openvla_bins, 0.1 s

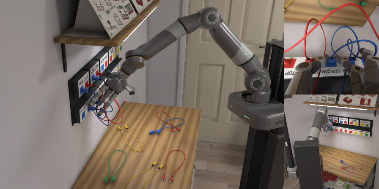R -202 33 1683, -61 71 37, -16 34 -93, 13, tips 0 -18 175, 30 95 177, 0 17 178, -30 126 155. Base. Camera 1852, 1 -91 -42

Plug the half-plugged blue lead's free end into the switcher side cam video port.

127 128 128 128 128 128 0 128 128 128 128 128 128 128 128 128 128 128 128 128 128 128
